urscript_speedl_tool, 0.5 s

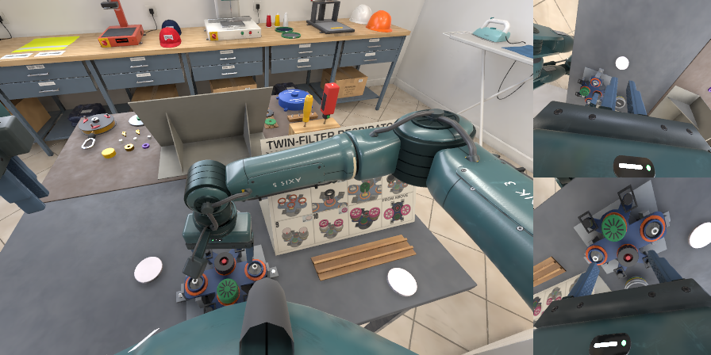R -84 450 223, -1 100 -1, -100 -1 -3, 86. L -332 252 214, 0 100 0, -42 0 91, 17. Base. Head 0 45. Camera 570, 0 70 71, 100 0 0

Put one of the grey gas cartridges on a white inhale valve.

speedl(in_tool([-0.202, 0.004, 0.010, 0.01, -0.01, -1.48]), a=5) # right
rq_move(35) # right
speedl(in_tool([0.000, 0.000, 0.000, 0.00, 0.00, 0.00]), a=5) # left
rq_move(215) # left
set_base([0.000, 0.000, 0.000])
set_head([0.00, 0.00])
